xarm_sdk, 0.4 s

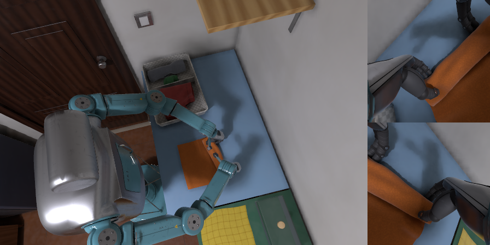R 564 -115 826, -34 0 -94, 94 0 -34, 44, tips 15 17 124, 21 76 125, 4 76 125. L 548 63 825, -34 0 -94, -94 0 34, 44, tips 15 -18 124, 21 -76 125, 4 -77 125. Base. Camera 363 -256 2044, 5 37 -93, 95 -32 -7
right.set_servo_cartesian([563.9, -115.3, 826.2, -160.3, -0.1, 90.0])
right.set_gripper_position(388)
right.move_thumb(15.0, 17.4, 124.5)
right.move_index(21.2, 76.0, 125.2)
right.move_middle(3.9, 76.5, 125.1)
left.set_servo_cartesian([547.9, 62.7, 825.4, 159.9, -0.1, -90.1])
left.set_gripper_position(385)
left.move_thumb(15.1, -17.8, 124.0)
left.move_index(21.2, -75.9, 125.1)
left.move_middle(4.0, -76.7, 124.8)
base.move(0.0, 0.0, 0.0)

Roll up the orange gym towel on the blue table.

right.set_servo_cartesian([562.1, -115.4, 825.7, -160.3, -0.1, 90.1])
right.set_gripper_position(300)
right.move_thumb(15.0, 23.4, 124.5)
right.move_index(21.2, 71.0, 125.2)
right.move_middle(3.9, 71.5, 125.1)
left.set_servo_cartesian([545.6, 62.8, 823.7, 159.9, -0.2, -90.1])
left.set_gripper_position(311)
left.move_thumb(15.1, -22.8, 124.0)
left.move_index(21.2, -71.9, 125.1)
left.move_middle(4.0, -72.7, 124.8)
base.move(0.1, 0.0, 0.0)
